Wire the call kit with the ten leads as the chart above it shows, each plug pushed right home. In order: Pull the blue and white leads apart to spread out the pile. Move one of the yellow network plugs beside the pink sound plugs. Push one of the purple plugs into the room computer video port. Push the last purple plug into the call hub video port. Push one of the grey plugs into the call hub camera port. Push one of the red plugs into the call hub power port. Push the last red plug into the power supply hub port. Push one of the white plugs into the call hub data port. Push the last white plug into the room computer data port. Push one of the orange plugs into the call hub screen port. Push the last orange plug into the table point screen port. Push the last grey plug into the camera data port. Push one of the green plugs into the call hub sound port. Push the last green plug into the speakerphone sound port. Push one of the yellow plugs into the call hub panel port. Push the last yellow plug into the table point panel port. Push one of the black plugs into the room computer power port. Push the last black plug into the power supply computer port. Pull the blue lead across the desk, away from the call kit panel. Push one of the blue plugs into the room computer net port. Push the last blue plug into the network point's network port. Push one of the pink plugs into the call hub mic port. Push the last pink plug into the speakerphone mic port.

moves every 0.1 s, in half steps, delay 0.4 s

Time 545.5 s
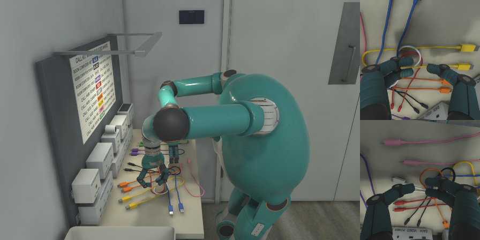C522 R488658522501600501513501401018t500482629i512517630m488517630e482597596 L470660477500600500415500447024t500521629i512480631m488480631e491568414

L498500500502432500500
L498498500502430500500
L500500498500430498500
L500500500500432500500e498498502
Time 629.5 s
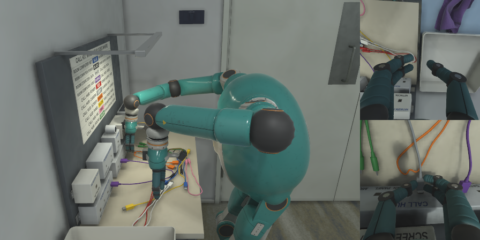C522 R436658552492600496505497400010t500487644i512515646m488514646e489599611 L480624422497600500500500400027t500523646i512479647m488479647e544558381

hold
R488498500
R482498500
R476498500
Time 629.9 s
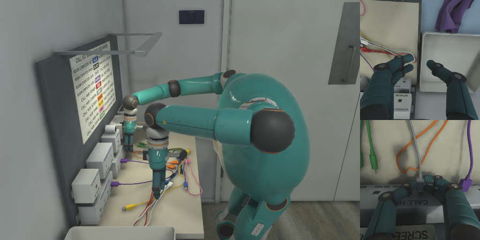C522 R435658552493600496505497400010t500487644i512515646m488514646e488599610 L480624422497600500500500400027t500523646i512479647m488479647e544558381

R474498502
R478500502
Rt500532480m500473486
hold
hold
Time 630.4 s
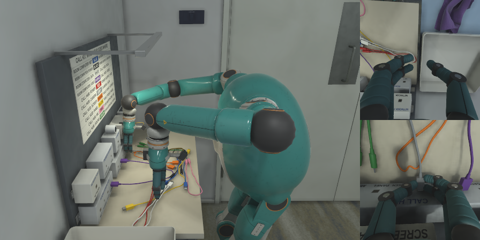C522 R433658552493600496505497400010t500487644i512515646m488514646e487599608 L480624422497600500500500400027t500523646i512479647m488479647e544558381

R492500500e498492502
R502500500
R502500500
hold
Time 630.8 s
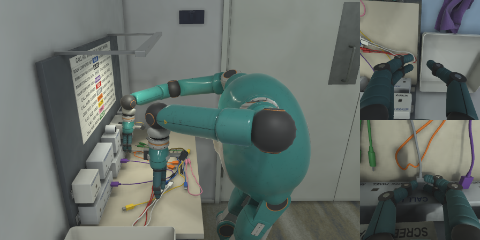C522 R433658552493600496505497400010t500487644i512515646m488514646e487599608 L481624422497600500500500400027t500523646i512479647m488479647e544558381

hold
Rt500525486i500480491m500479490
Rt500509496i500493497m500493497
Rt500499500i500501500m500501500
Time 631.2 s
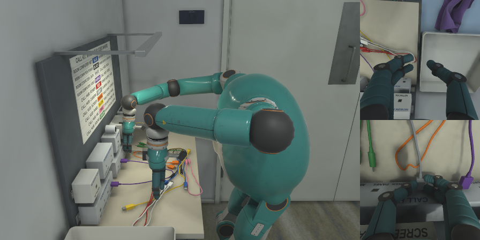C522 R433658552492600496505497400010t500487644i512515646m488514646e487598609 L480624422497600500500500400027t500523646i512479647m488479647e543558381

Rt500498500i500502500m500502500
Rt500497500i500503500m500503500
hold
hold
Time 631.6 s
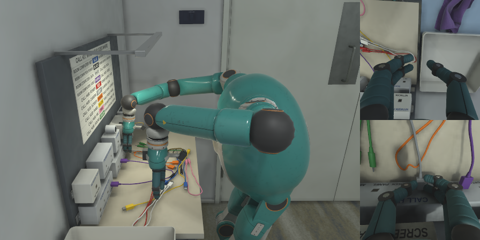C522 R433658552492600496505497400011t500487644i512516646m488514646e487598609 L480624422497600500500500400027t500523646i512479647m488479647e544558381

Ri500499500
Ri500499500
hold
Rt500498500i500501500m500501500
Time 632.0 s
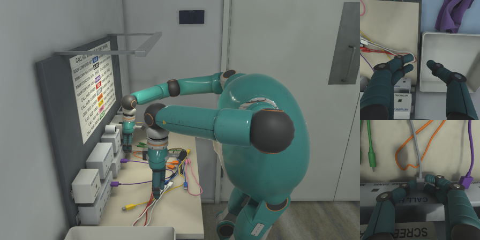C522 R433658552492600496505497400018t500483645i512519646m488517647e487598609 L480624422497600500500500400027t500523646i512479647m488479647e544558381

Rt500497501
Rm500501500
Rt500498501m500501500 Lt500501500i500499500m500499500
Lt500508502i500492502m500492502
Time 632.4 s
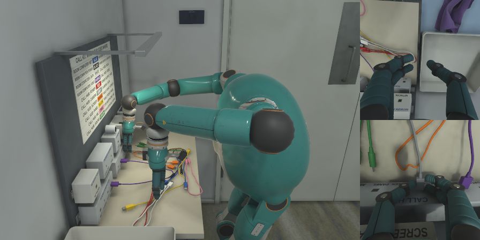C522 R433658552492600496505497400018t500483644i512518646m488518647e487598609 L480624422497600500500500400027t500523646i512479647m488479647e544558381

Lt500525505i500476505m500476505
Lt500540502i500459502m500461502
Lt500543497i500459498m500461498
Li500471495m500470495
Lt500515496
Li500494498
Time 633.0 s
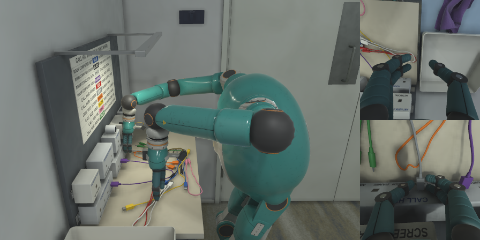C522 R433658552492600496505497400023t500480646i512519646m488519647e487598609 L480624422497600500500500400046t500532648i512469650m488469649e544558381

hold
R504496500 L498498502t500496500i500503500m500504500
R528480502 L490486516500504500500t500487500i500511500m500512500
R552460510502500500500 L482476536500514500500i500511500m500512500
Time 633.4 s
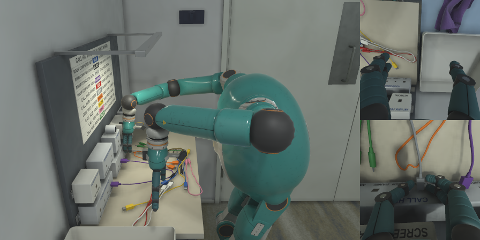C522 R433658552492600496505497400023t500480646i512519646m488519647e487598609 L480624422497600500500500400126t500574646i512428647m488428647e544558381

R566450531502502498500 L486498560500534500500t500490499i500510499m500511499
R572450553 L493530578500554500500t500493500i500510500m500511500
R571452565502502496500 L495546586500562500500t500494500i500511500m500512500
R569454571502502496500 L491546586500564500500t500494500i500511500m500512500e426514525
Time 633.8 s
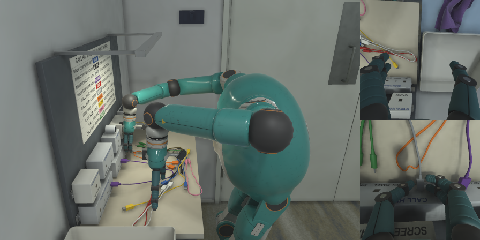C522 R435656552492600496505497400023t500480646i512519646m488519647e488598611 L479623423497600500499500400121t500570646i512432647m488432647e542558381

R569456573502504496500 L487544584500564502500t500494500i500511499m500512496e424512533
R569454575 L485544584500562502500t500493500i500511494m500512491
R567454573502502496500 L487546584500562500500t500492500i500512489m500513485
R567456573502502496500 L487548584502562500500t500491498i500513486m500511488
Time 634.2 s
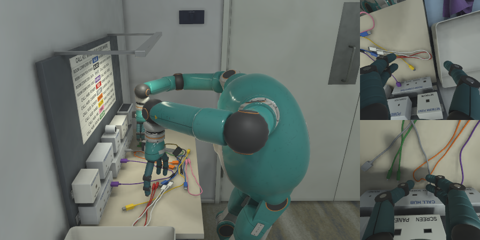C522 R450646561493600498504498400023t500480646i512519646m488519647e496592624 L477627439497600501465500406095t500558646i512446647m488447647e530560384

R567456573502504496500 L485546584502564500500t500491494i500511490m500510493
R565456571502504496500 L485544584502564500500t500491491i500510495m500510498
R557462562 L487546584500562500500t500489487i500509498m500512499e433532563
R544468550 L487548580500560502500t500489489i500511499m500505500e441530564
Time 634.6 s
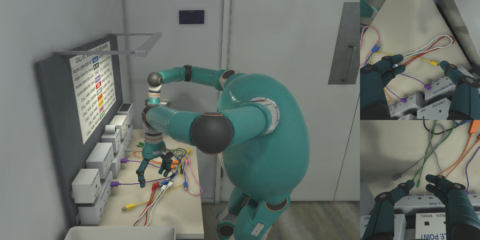C522 R465636577494600499502499400023t500480646i512519646m488519647e510584639 L474637457498600502426500433070t500550646i512461641m488465638e512565393

R524482528 L489550562502554502500t500491493i500506499m500505500
R506492510502500498500 L492546538502542500500t500493498i500505500m500503500
R500502500 L498532516500524500500t500495500i500503500
L500510504t500494500
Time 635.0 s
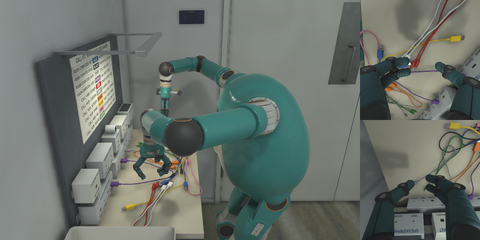C522 R478627592496600500499500400023t500480646i512519646m488519647e528573649 L471647475500600504403501474044t500537636i512474631m488477631e497572405

Lt500493500
Lt500494500
Lt500500499
Lt500498498i500503499m500503499
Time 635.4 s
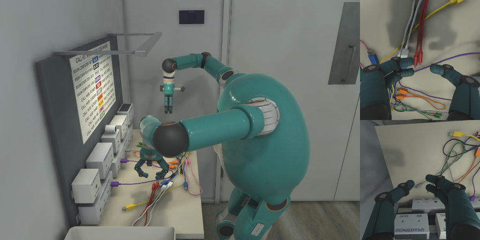C522 R482624596497600501499501400023t500480646i512519646m488519647e533569651 L469656484501600504400501505027t500526630i512482631m488482631e490578413

Lt500498500i500500499m500501500
Lt500497499i500502499m500502499
Lt500499501i500499501m500499501
Li500499501
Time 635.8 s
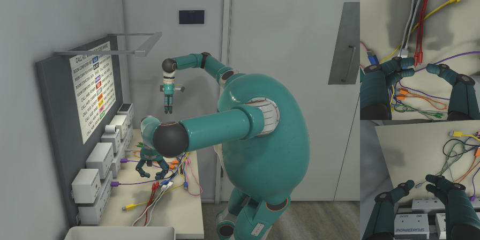C522 R482624596497600501499501400023t500480646i512519646m488519647e533569651 L469656484501600504400501505021t500521629i512483631m488483630e490578413

Lt500500501
Lm500499500
hold
hold
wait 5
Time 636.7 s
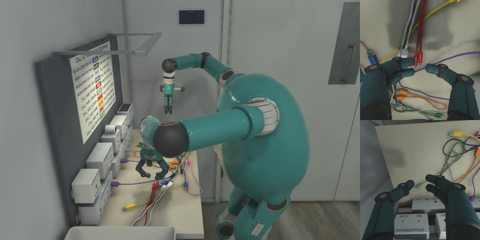C522 R482624596497600501499501400023t500480646i512519646m488519647e533569651 L469656484501600504400501505018t500518630i512483631m488483631e490578413

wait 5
L504510494498500486500
L510518488494500472500
L512522486494500466500
L512522486494500468500
L514524486494500470500
L514528488494502474500
L510534492496502484500
